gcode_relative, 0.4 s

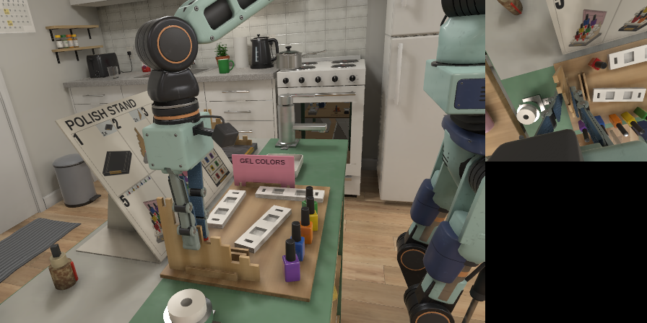R 505 492 89, 0 0 -100, -1 -100 0, 22. Base. Camera 271 905 376, 31 -88 -35, -95 -30 -8

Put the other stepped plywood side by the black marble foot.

G91 G1 X-0.2 Y0.0 Z-5.8
